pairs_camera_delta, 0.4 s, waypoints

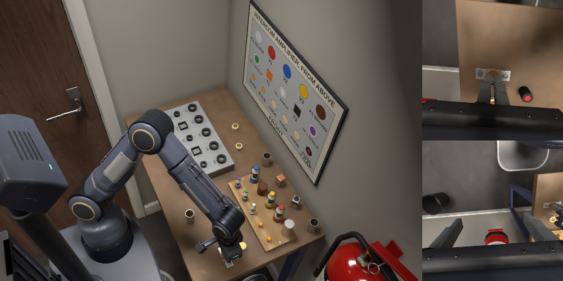R 90 433 928, 0 60 80, -41 -73 55, 110. L 46 348 1225, 0 60 80, -41 -73 55, 6. Camera 1224, 0 -60 -80

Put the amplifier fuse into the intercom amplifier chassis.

L: position x=+0 y=-2 z=-2 rotation rx=+0.3 ry=+0.4 rz=-0.2 grip=-3
